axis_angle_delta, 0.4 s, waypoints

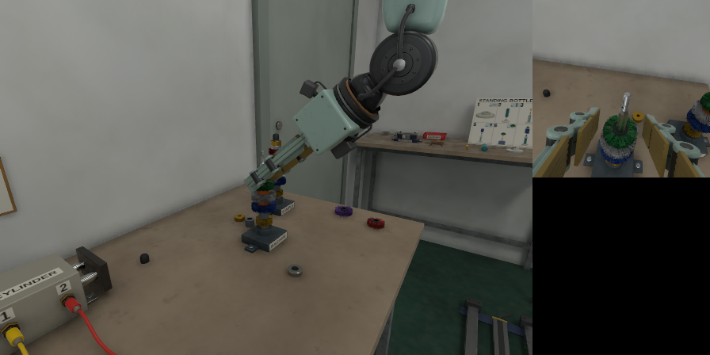R 619 -435 164, 77 0 -64, 0 -100 0, 66. Camera 266 49 351, 56 -77 -30, -81 -58 -2

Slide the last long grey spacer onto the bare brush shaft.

position: -1.3 -0.3 0.6; rotation: -0.02 0.24 0.97 0.5; gripper: 6.5
